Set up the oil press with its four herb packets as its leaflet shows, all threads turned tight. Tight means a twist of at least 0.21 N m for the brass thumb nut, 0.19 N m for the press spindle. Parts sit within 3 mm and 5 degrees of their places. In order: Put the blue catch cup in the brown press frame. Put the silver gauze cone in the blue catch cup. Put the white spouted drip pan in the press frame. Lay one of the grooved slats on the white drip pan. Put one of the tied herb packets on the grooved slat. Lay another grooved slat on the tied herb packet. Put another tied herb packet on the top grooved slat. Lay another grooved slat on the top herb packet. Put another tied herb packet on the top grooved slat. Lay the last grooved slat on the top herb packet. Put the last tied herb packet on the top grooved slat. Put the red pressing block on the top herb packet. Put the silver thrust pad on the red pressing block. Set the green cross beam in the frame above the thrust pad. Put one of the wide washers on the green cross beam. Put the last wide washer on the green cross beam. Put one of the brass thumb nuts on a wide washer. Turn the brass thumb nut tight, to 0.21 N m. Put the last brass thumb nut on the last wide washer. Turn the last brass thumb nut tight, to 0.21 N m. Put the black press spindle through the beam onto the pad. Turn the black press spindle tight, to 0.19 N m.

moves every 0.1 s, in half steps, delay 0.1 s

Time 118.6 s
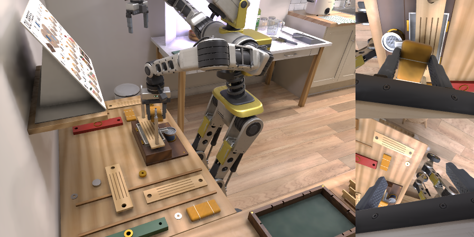C533 R454586584500600500553500585110e497555636 L481646472500600500402500479052e527560426

L483528476500482500500
L494518490500492502500
L498506498
hold
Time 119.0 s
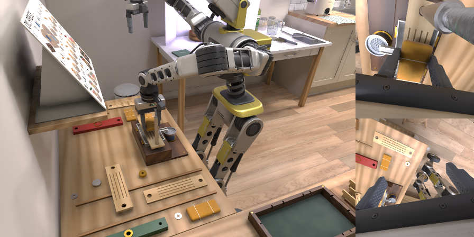C533 R454586584500600500553500585110e497555636 L477652466500600500407500464052e527564425

hold
L500512502
L500524502
L500528502
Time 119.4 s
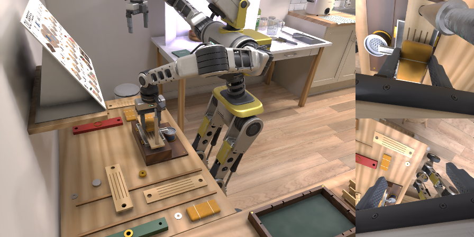C533 R454586584500600500553500585110e497555636 L477653466500600500407500464052e526565426

L500526500
L500520500
L502514500
hold
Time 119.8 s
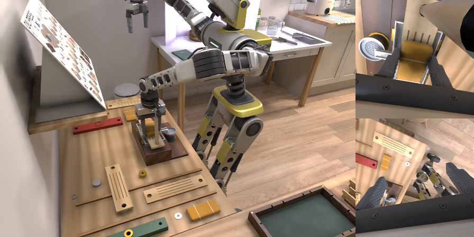C533 R454586584500600500553500585110e497555636 L477658466500600500407500464052e525567426

hold
hold
L498500500500500498511
hold
